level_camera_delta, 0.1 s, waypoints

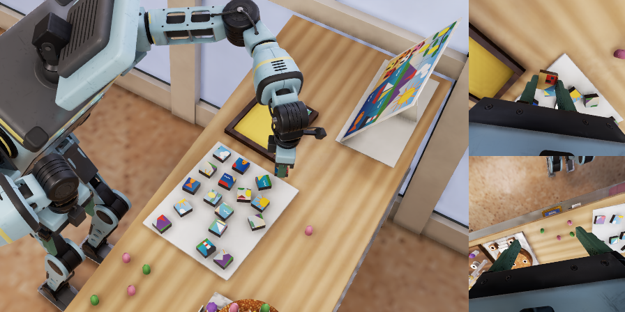R -291 1356 753, 0 100 0, 57 0 82, 110. L 198 1510 1043, 0 100 0, -7 0 -100, 35. Base. Camera 1579, 4 81 58, 100 -5 0

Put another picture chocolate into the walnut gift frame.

R500500501500500500500 L487497596501466501496 B500500500
